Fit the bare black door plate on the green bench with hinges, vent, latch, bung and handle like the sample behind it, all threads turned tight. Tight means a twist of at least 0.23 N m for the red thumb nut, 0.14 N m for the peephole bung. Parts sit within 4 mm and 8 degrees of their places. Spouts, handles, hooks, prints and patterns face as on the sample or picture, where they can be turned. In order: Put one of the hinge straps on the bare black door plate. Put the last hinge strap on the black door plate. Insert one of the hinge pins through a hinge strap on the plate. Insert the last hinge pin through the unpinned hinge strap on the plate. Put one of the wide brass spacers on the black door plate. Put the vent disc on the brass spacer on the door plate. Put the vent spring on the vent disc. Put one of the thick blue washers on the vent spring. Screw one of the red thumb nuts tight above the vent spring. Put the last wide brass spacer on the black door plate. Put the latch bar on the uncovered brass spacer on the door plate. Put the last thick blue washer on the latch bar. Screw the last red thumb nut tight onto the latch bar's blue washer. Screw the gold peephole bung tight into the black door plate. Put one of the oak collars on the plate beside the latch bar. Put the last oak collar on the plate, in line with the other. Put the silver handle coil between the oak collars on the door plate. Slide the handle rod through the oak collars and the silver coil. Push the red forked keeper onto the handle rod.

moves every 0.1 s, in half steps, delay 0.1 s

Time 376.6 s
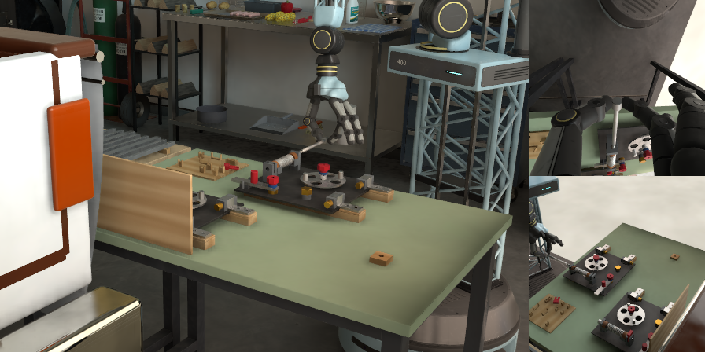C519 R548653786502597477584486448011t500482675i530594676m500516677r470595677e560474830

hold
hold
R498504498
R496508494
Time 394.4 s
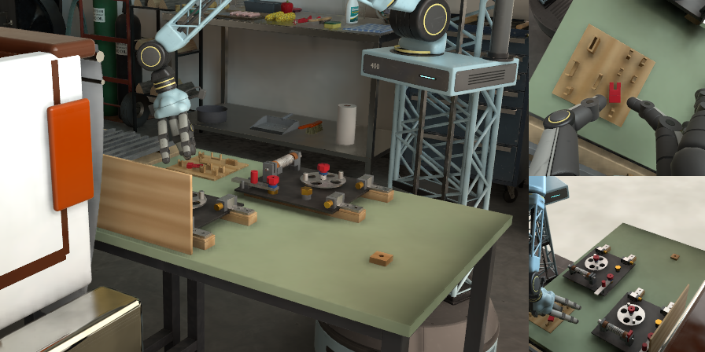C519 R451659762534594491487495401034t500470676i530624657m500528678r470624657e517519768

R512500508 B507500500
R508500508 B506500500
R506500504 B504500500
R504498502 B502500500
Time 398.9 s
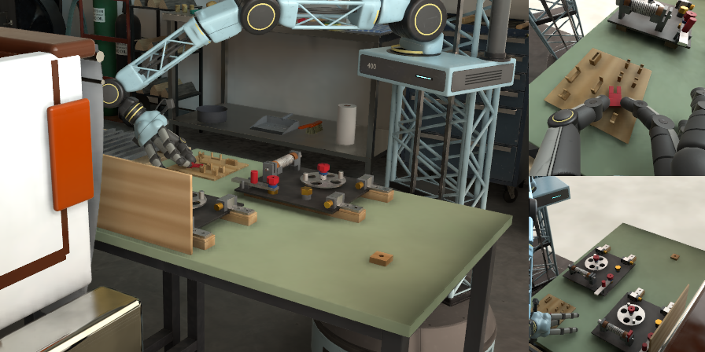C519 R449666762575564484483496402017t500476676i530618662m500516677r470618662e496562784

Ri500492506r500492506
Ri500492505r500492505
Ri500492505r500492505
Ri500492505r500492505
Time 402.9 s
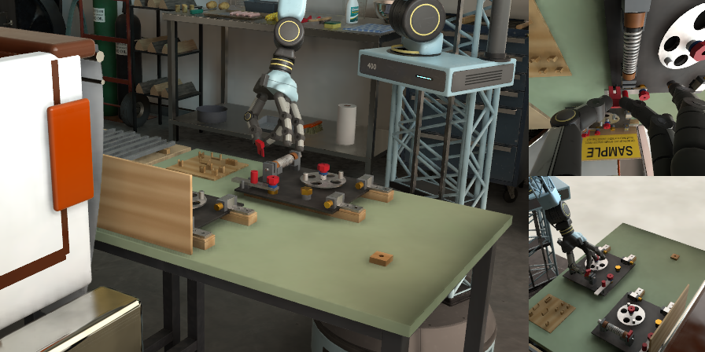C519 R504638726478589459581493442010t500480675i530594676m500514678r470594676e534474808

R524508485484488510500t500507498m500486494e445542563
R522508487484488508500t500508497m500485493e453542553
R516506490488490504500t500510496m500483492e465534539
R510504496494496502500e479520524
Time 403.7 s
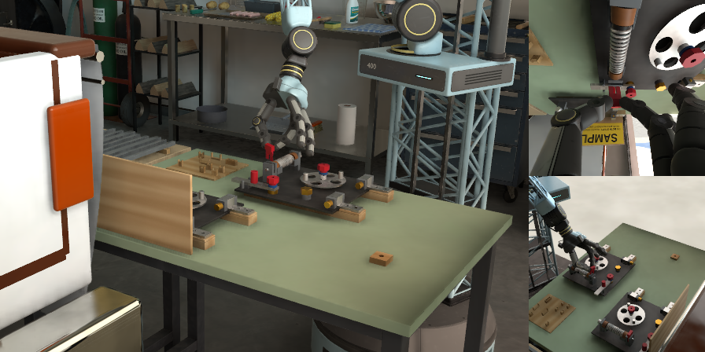C519 R509640723477582448586493450010t500481675i530594676m500514678r470595676e524483819

Rt500503499i500503499r500502499
Rr500502499
hold
hold
R500502504494492502500
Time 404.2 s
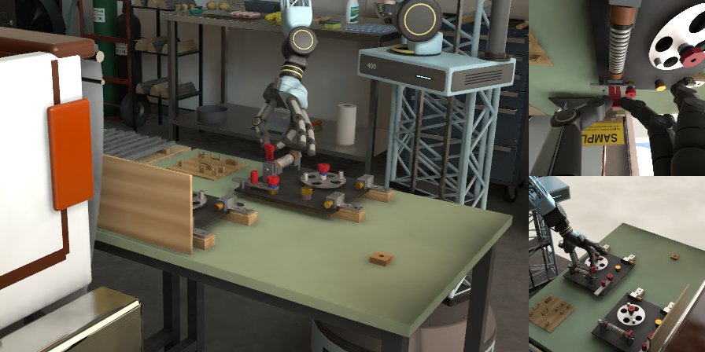C519 R509640723477582448586492450010t500480675i530597675m500514678r470597675e524483819

R500504506488486502500
R496508512484482502500t500504499m500490496e456558587
R498508510480478504500t500506499i500499500m500488495r500499500e456568599
R500506508482478502500t500507498i500498501m500487494r500499501e460572599
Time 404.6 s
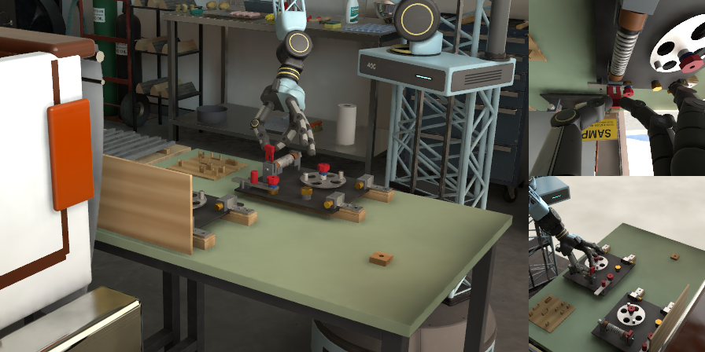C519 R509641724483575437592490463010t500480676i530597675m500514678r470597675e515494835

R498504508486484502500t500508497m500485493r500498501e468566587
R498504504490492500500t500509497m500483492e483544554
R502502500496496500500t500508497i500499500m500485493
Rt500504499i500498501m500490496r500499501
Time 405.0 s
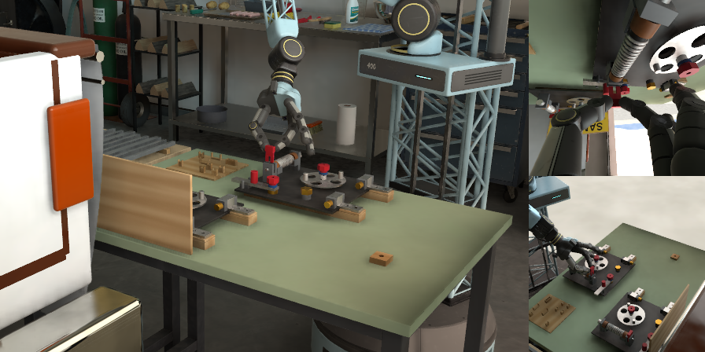C519 R508641725488571430595488471010t500481675i530595676m500514678r470595676e511502846

Rt500503499i500500499m500491496r500501500
Ri500502499r500501499
R498502500500498500500r500502499
R498502500500496500500
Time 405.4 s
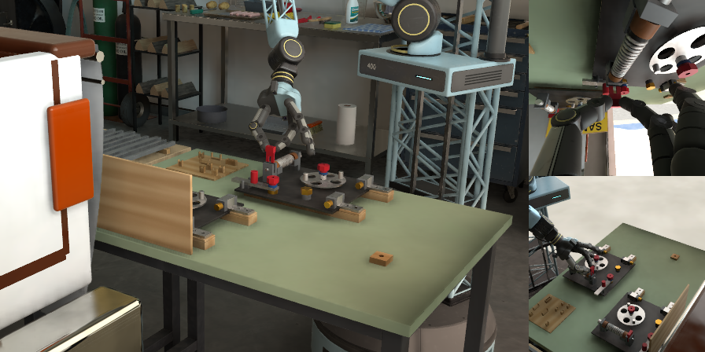C519 R508642725488571430595488472010t500480676i530596675m500514678r470596676e511502847

R498504502500496500500
R498506502500496500500
R500506500
R500504500
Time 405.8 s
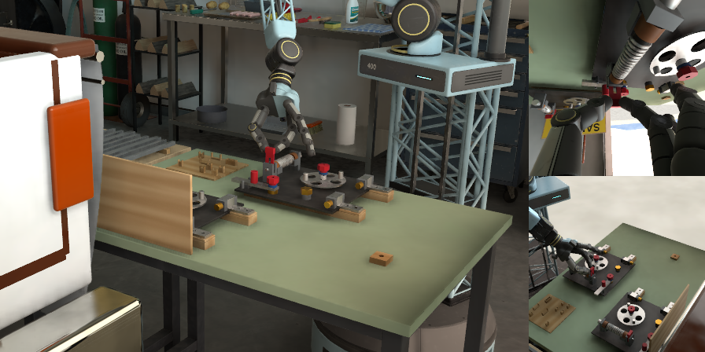C519 R508643725490571430596488474010t500480676i530597675m500514678r470597675e511504848

hold
R500500500
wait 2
R500504500
R500508500
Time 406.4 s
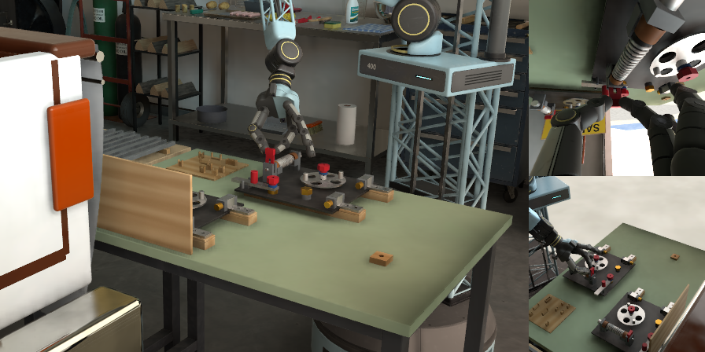C519 R508643725490571430596488474010t500480676i530597675m500514678r470597675e510505847

R500510500
R500512500
R500514500
R500514498
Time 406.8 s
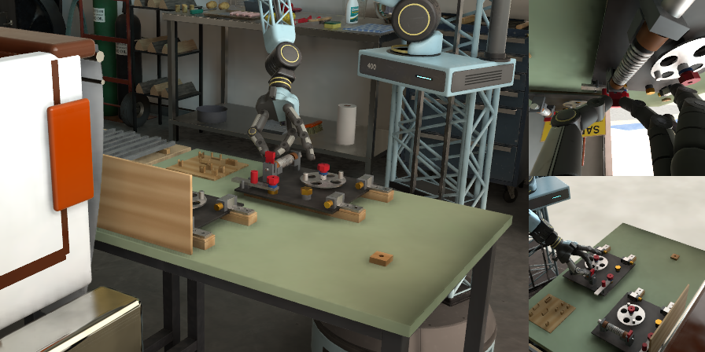C519 R508646725490571430596488474010t500480676i530597675m500514678r470597675e509507847

R500512500e490520506
R500510500t500503499i500501500m500493497e492516508
R500506500t500501500i500501500m500498499e496508502
Rt500499500i500499500m500501500e498502498
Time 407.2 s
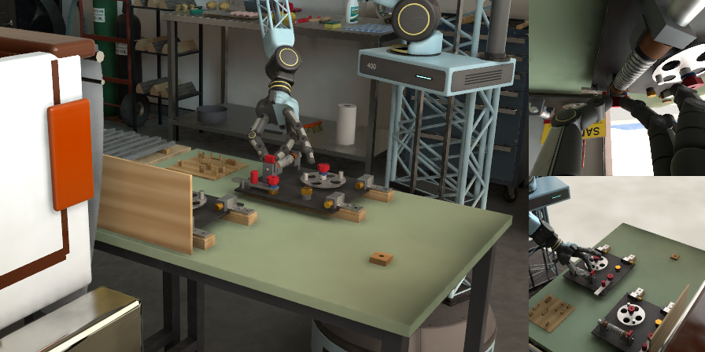C519 R508648725490571430596488474011t500480676i530598675m500514678r470597675e507510848

Ri500499500
Rt500498500m500501500
Rt500498500m500501500
Rt500496500m500503500
Rt500498500i500512494m500505500r500511494
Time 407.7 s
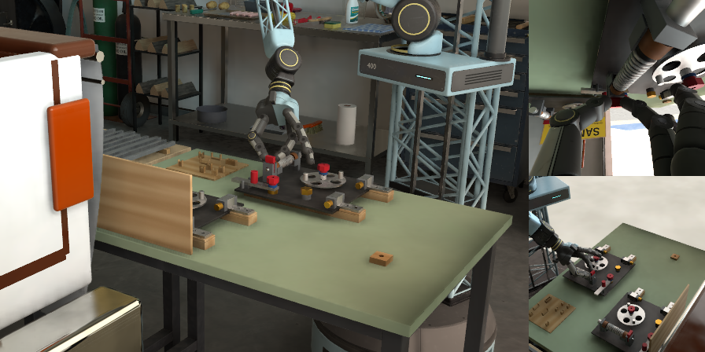C519 R508648725490571430596488474015t500478676i530597675m500516678r470597675e507510848

Ri500520489r500517490
Ri500520488r500516490
Ri500514490r500516489
Ri500507494r500512491
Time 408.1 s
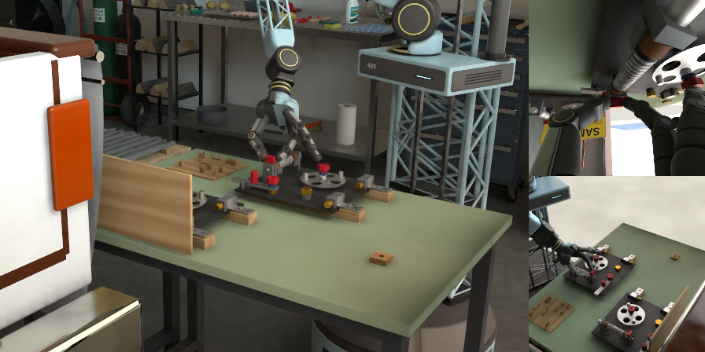C519 R508648725490571430596488474020t500477676i530618663m500520678r470615665e507510848

Ri500505496r500509493
Ri500505496
Rr500502498
R500498500t500502500i500504496m500499500
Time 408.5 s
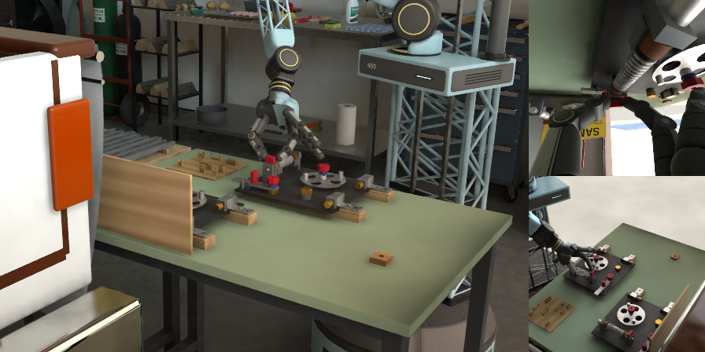C519 R508648725490571430596488474020t500477676i530622659m500520678r470624658e507510848

R500492500i500502498m500496499
R500484500t500506498i500498502m500491497r500499501
R498480496t500501500i500501499m500498500r500502498
R496480490t500501500
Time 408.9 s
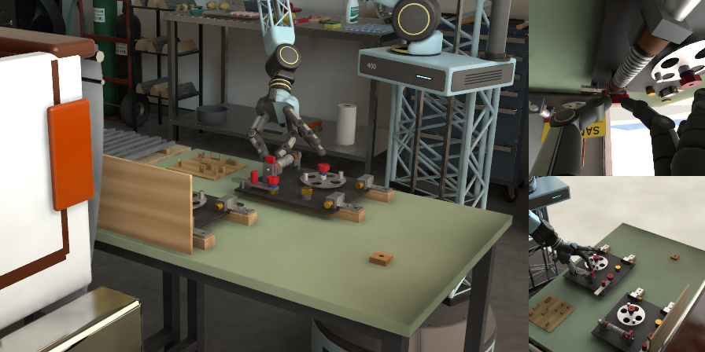C519 R508645725490571430596488474012t500480675i530623659m500515677r470622660e509507848

R496488484m500501501
R496496484t500504499i500500499m500494498r500501499
R498504490t500499500i500503497m500501500r500503497
R498510494t500503499i500503497m500496499r500502498
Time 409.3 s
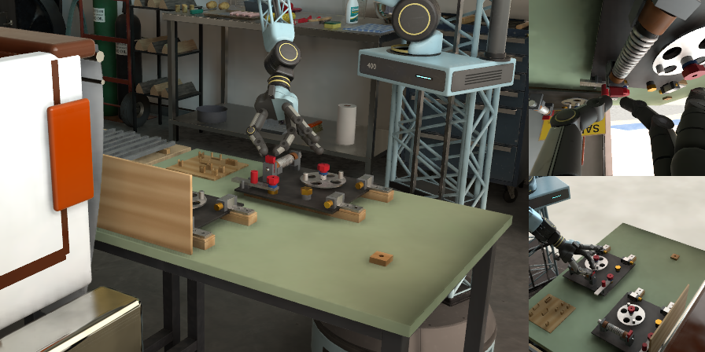C519 R507644722490571430596488474009t500481675i530619662m500513677r470621661e509506845

R498510498t500500501i500505496m500504502r500505496
R500510500t500499501i500505495m500502502r500504496
R500510500t500501500i500504497m500498500r500502498
Rt500503499i500499500m500496499r500496503
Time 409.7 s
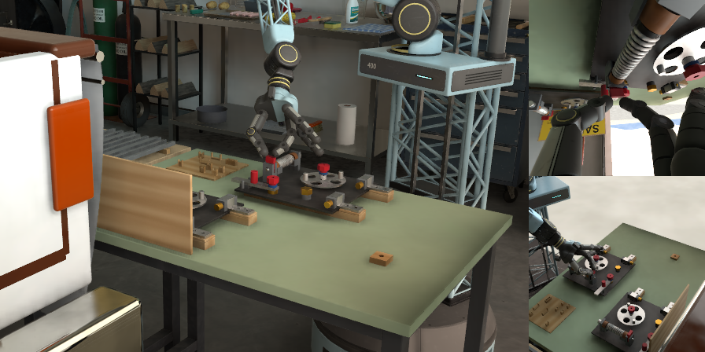C519 R507644722490571430596488474009t500481675i530621660m500514676r470623658e508507845

Ri500497503m500495499r500493506
Ri500493505r500492506
Ri500493505r500494505
R498500500t500501499i500498502m500498500r500499501
